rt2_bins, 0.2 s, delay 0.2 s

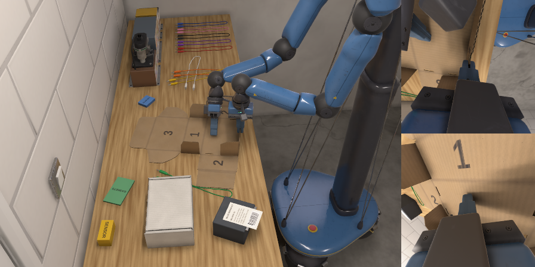R 558 33 877, 12 53 -84, -17 -83 -54, 0. L 454 89 935, 0 0 -100, -98 20 0, 2. Base. Camera 650 1352 2056, -2 -75 -67, -100 7 -5

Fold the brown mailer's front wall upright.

0 128 128 128 128 128 128 255 128 128 127 128 128 128 254 128 128 128
